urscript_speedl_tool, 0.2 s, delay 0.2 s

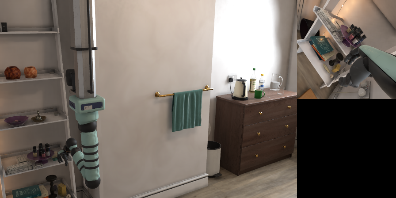R -631 1034 2120, 2 99 16, -77 -9 63, 52, tips 15 13 124, 23 80 126, 5 80 125, -11 40 66, -27 38 60. Base. Camera 1703, 0 25 97, 100 -1 0

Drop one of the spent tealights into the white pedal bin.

speedl(in_tool([-0.009, 0.135, -0.195, -0.20, -0.12, -0.23]), a=5)
rq_move(118)
set_thumb([0.000, 0.000, 0.000])
set_index([0.000, 0.000, 0.000])
set_middle([0.000, 0.000, 0.000])
set_ring([0.000, 0.000, 0.000])
set_little([0.000, 0.000, 0.000])
set_base([0.000, 0.000, 0.00])
